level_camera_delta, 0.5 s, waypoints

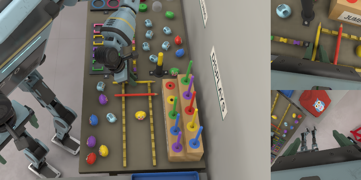R -301 809 341, 0 100 0, -56 0 -83, 110. L -1 1188 780, 50 87 2, 3 1 -100, 21. Camera 1206, 0 85 53, 100 0 0

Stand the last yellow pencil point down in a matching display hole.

R500500500500500500500 L500501500500500500486
